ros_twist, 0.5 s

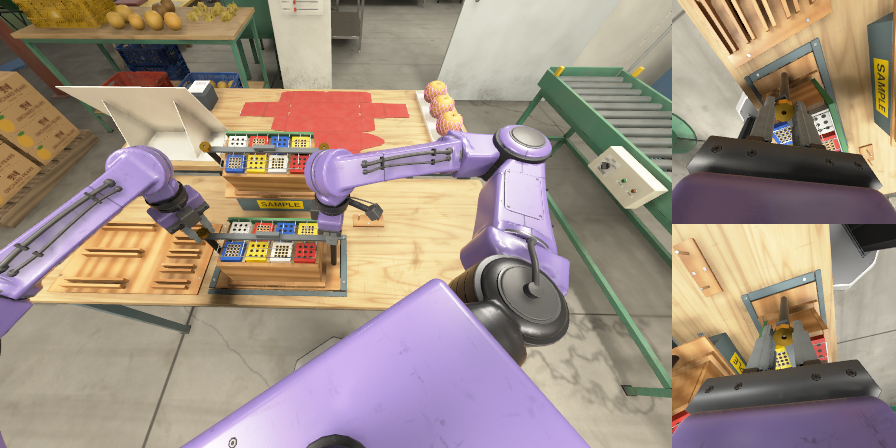R 362 -178 181, 0 0 -100, -79 62 0, 27. L 537 103 182, 0 0 -100, 36 -93 0, 27. Base. Head -31 57. Camera 111 -37 666, 47 -28 -83, -51 -86 0

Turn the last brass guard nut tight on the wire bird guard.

right_twist: {linear: {x: 0.000, y: -0.002, z: 0.000}, angular: {x: 0.00, y: 0.01, z: -2.06}}
right_gripper: {position: 0.019}
left_twist: {linear: {x: 0.000, y: 0.000, z: 0.000}, angular: {x: 0.00, y: 0.00, z: -2.09}}
left_gripper: {position: 0.019}
cmd_vel: {linear: {x: 0.000, y: 0.000}, angular: {z: 0.000}}
head: {pan: 0.00, tilt: 0.00}
